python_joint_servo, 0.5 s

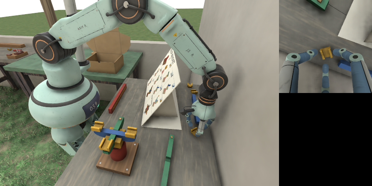R joints 2 57 73 0 46 -88, 610 -25 43, 0 -1 -100, 6 100 -1, 47, tips 0 -32 147, 27 16 147, -27 16 147. Torso joints 314. Base. Camera 477 -486 527, -22 79 -57, 97 25 -3
arm.servo_j([0.038, 0.990, 1.267, -0.004, 0.805, -1.542])
arm.gripper.move(0.047)
arm.move_thumb(0.000, -0.032, 0.147)
arm.move_index(0.027, 0.016, 0.147)
arm.move_middle(-0.027, 0.016, 0.147)
torso.move(0.314)
base.move(0.000, 0.000, 0.000)

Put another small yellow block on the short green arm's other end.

arm.servo_j([0.037, 1.036, 1.252, -0.004, 0.772, -1.541])
